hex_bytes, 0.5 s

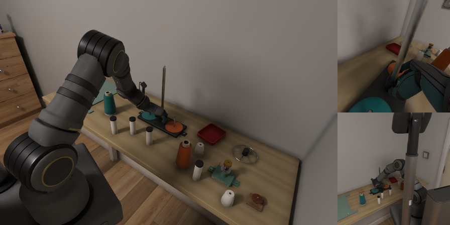R 0 535 704, 25 87 43, 85 1 -52, 12, tips 4 29 102, 20 53 106, -1 54 105. Camera 569, 4 58 81, 100 -6 0

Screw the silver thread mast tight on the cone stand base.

8018077FE7848048E2FFF8147FC7FA80F7FF7EC7F880D807
